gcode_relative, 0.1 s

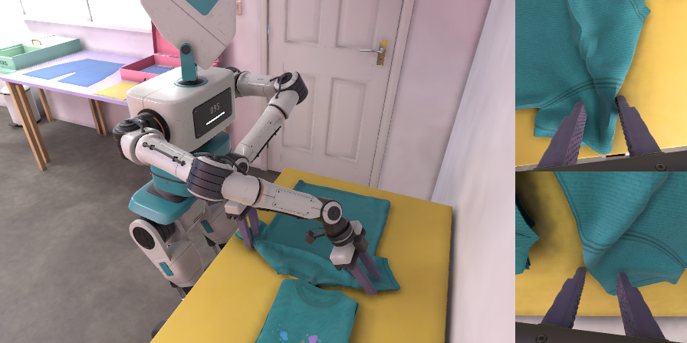R 704 -126 26, 54 12 -83, -3 99 12, 43. L 334 -119 22, 18 2 -98, 4 -100 -2, 43. Base. Camera 752 -856 811, -40 74 -54, 88 47 -1

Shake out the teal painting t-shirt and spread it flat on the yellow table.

T1 G91 G1 X-0.8 Y0.3 Z6.2
T2 G91 G1 X0.5 Y-0.2 Z6.0
